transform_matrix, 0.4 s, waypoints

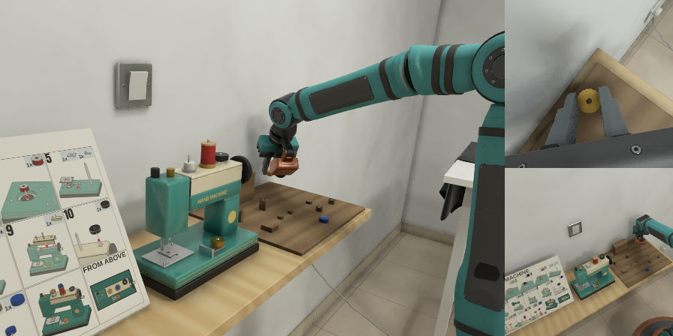R 720 -150 61, 39 -26 -88, -57 -82 0, 25. Base. Camera -19 846 405, 61 -75 -27, -76 -65 7
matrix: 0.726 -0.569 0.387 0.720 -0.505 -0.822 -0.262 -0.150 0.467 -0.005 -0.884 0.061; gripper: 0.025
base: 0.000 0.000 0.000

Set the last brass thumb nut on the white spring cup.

matrix: 0.728 -0.566 0.388 0.667 -0.501 -0.824 -0.264 -0.014 0.469 -0.002 -0.883 0.136; gripper: 0.013
